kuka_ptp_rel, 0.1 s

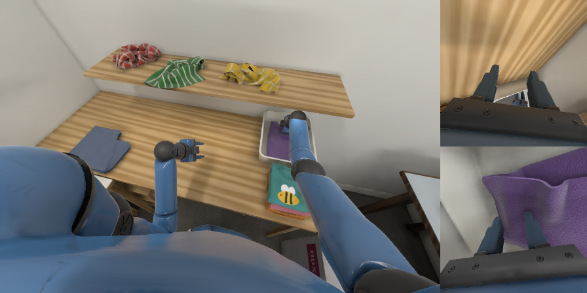R joints 0 49 39 0 -57 -90, 809 -215 826, 51 0 -86, -86 0 -51, 37. L joints 12 -7 139 24 -96 -82, 463 206 926, 60 -28 -75, 80 26 55, 50. Torso joints 610. Base. Camera 100 18 1525, 56 14 -82, 24 -97 0

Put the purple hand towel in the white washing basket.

R: PTP_REL {A1 0.02, A2 0.48, A3 -0.91, A4 0.01, A5 0.43, A6 -0.02}
R: GRIP(44.3)
